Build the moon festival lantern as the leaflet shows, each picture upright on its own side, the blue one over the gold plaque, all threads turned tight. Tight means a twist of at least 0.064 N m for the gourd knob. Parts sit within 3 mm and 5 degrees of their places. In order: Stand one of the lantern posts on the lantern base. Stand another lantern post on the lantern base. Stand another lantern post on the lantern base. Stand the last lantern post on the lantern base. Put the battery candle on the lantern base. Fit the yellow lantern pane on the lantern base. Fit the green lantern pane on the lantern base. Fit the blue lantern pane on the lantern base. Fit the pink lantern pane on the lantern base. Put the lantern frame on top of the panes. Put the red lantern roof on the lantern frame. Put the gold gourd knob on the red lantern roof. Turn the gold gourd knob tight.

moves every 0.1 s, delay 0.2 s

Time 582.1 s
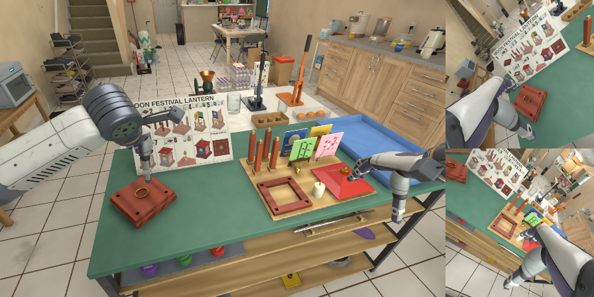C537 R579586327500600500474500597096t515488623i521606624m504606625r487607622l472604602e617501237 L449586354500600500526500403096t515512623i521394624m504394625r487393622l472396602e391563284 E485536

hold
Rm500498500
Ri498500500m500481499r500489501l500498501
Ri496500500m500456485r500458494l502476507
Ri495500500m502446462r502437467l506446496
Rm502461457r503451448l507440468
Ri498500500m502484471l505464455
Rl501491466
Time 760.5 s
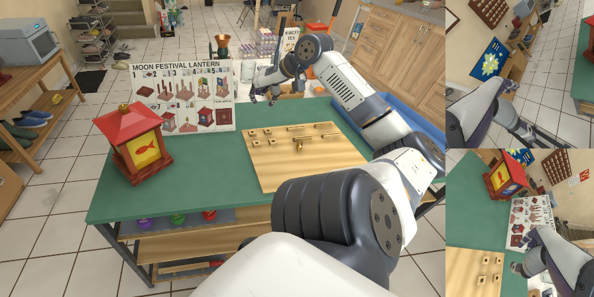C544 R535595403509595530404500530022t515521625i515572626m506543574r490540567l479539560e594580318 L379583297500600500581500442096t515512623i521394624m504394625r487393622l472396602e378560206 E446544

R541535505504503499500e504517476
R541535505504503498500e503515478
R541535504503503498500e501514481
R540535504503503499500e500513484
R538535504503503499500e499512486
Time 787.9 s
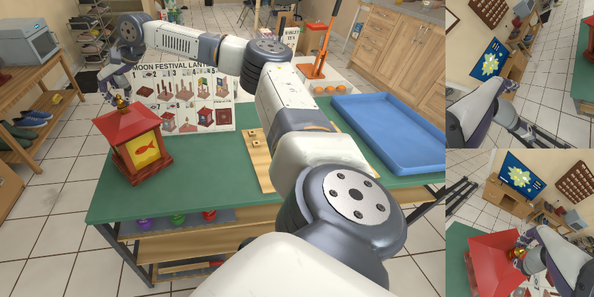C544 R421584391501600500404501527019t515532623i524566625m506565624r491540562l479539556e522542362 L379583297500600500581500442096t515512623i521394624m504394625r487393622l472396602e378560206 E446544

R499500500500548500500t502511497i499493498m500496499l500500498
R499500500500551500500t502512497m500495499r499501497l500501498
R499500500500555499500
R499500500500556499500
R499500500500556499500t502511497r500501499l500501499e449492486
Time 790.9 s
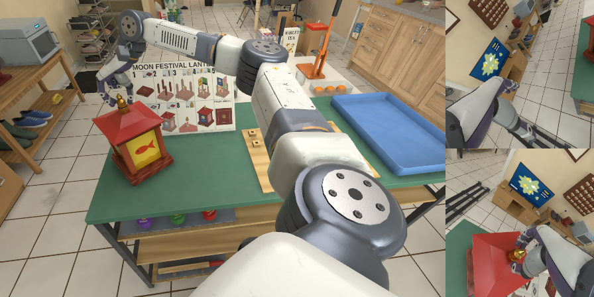C544 R421583391501600500402501479035t515522624i524572625m506571625r490541566l479539560e511547361 L379583297500600500581500442096t515512623i521394624m504394625r487393622l472396602e378560206 E446544

R500500499500493500500t500511500i500490500m500490500
R501500500500515499500t501501500i500500499m500501500
R501501501501532499500t501507498i499500499m500500499r500500498l500500498e536497507
R501501501501542500500t502513495i499497498m500497497r500500497
R500500500500545501500t502511497r500500497l501500497
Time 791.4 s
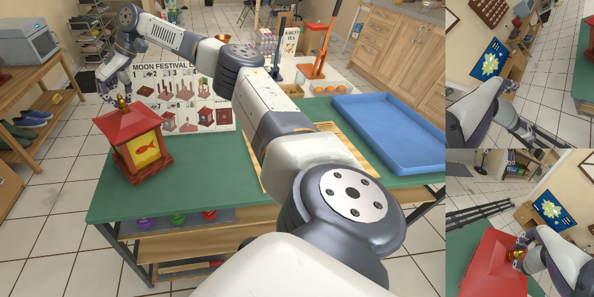C544 R421583391501600500404501471021t515528624i524564625m506565625r490541565l479539559e511547361 L379583297500600500581500442096t515512623i521394624m504394625r487393622l472396602e378560206 E446544

R499500499500545501500t501512497i499492498m499492498r500500497
R499500499500545500500r500500497l501501497e512486500
R499500500500545500500r500500497
R500500500500546500500t502512497m500494498r500500497l500500498
R500500500500547500500r500501497l500500498
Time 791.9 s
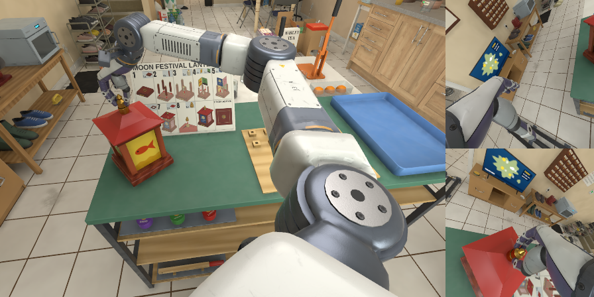C544 R421583391501600500410501544019t514530624i524563625m506563625r490540561l479539555e522541361 L379583297500600500581500442096t515512623i521394624m504394625r487393622l472396602e378560206 E446544

R499500500500549500500e473490496
R499500500500549500500
R500500500500549499500r499501498l500501499e460490491
R500501501500549499500
R500500500500549499500t501510497i499495499m500495498
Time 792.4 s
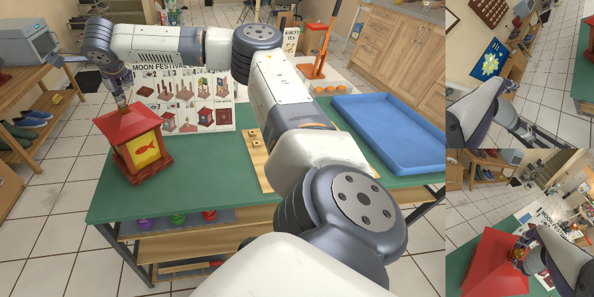C544 R420583391500600499485501599019t515530624i524563625m506563625r490541557l479540553e508537359 L379583297500600500581500442096t515512623i521394624m504394625r487393622l472396602e378560206 E446544

R500501499500545499500t501504499i500498499m500498499r500500501
R500501499500538499500t500499500i500501500m500501500l500499501
R500501499500524499500t500497500i500503500m500503500
Rt500496500i500505500m500505500
R501500500t501494500i500507500m500508500r500500502l501500502
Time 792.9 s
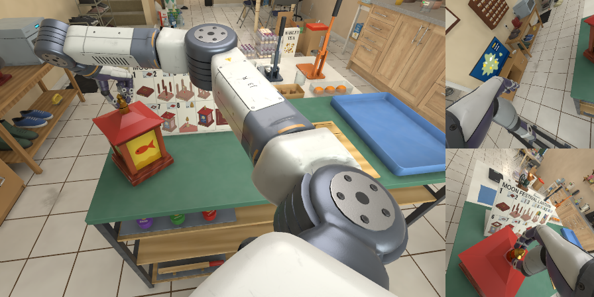C544 R420584391500600500552500586022t514528624i524564625m506564625r490542558l478540553e488537352 L379583297500600500581500442096t515512623i521394624m504394625r487393622l472396602e378560206 E446544

Rm500505500r500500504l500500503
Rr500499503l500500503
R499500500500490500500r500500502e510496504
R499500500499474500500r500500502l501500502
R501500500499461500500r500500502
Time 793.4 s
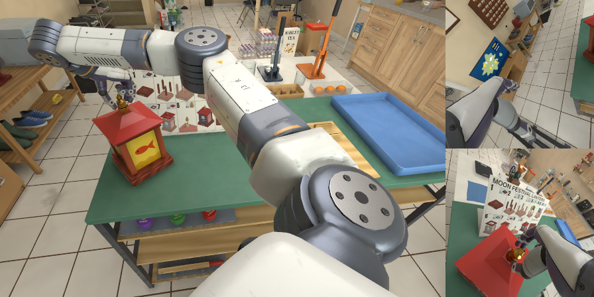C544 R420584391500600500553500585035t515522624i524572625m506572625r490541561l478540556e489537353 L379583297500600500581500442096t515512623i521394624m504394625r487393622l472396602e378560206 E446544

R502500500500452500500r500500502l500500502e547499516
R501500500500448501500r500500502l500500502
R500499500499447501500r500500502
R500500500499447501500e542506508
R500500500500447501500r500499501
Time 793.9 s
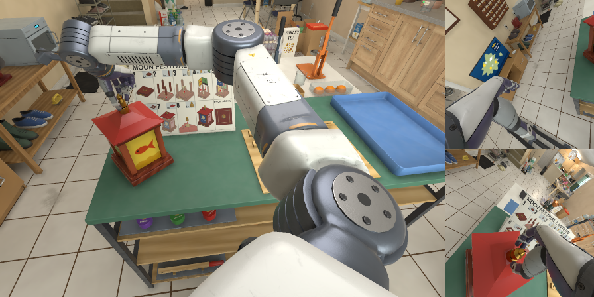C544 R420583391501600499467501594035t515522624i524572625m506572625r490541565l478539559e511538360 L379583297500600500581500442096t515512623i521394624m504394625r487393622l472396602e378560206 E446544

R500499500500450501500r500499501
R501500501499453501500
R500500501499455501500
R499500501500456501500
R499499500500455501500
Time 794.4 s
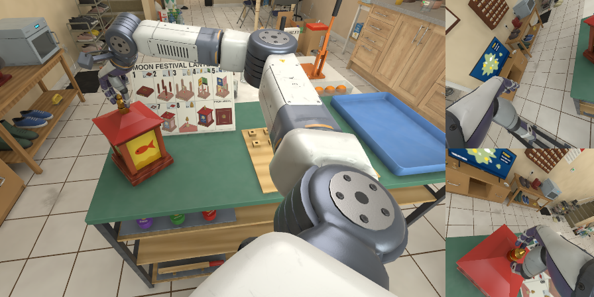C544 R421583391501600500408501540035t515522624i524572625m506572625r490540566l478539559e521543362 L379583297500600500581500442096t515512623i521394624m504394625r487393622l472396602e378560206 E446544

R499499500499455500500
R500500500499456500500t500502500i500499500m500498500
R500501500500466501500t500511500i500489500m500488500
R500501500500481501500t500511500
R500500500500503500500t500509500i500493500m500495500
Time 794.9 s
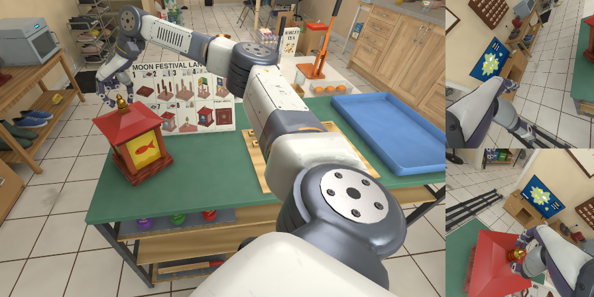C544 R420583391500600500408500462033t515523624i524571625m506570625r490540566l478539559e507547360 L379583297500600500581500442096t515512623i521394624m504394625r487393622l472396602e378560206 E446544

R500500500501526499500t500501500i499500500m500499499
R501500500501539499500t501506498i499498499m500496498r500500499
R501500500500544500500t502512496i499495498m500493497r500500497l501500497
R500501500500545501500t502514496i499493498m500491497
R499500500500546501500r500500497
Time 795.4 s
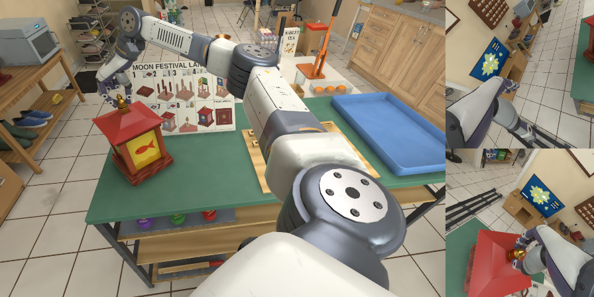C544 R420583391501600500400501492020t515529624i524564625m506564626r490540565l478539559e517547362 L379583297500600500581500442096t515512623i521394624m504394625r487393622l472396602e378560206 E446544

R500500500500546500500r500500497l501500498
R500500500500548500500l500500498
R499501500500550500500r500500497l500500498
R499501500500552500500l500500498
R500501500500554499500r500501497l500501498
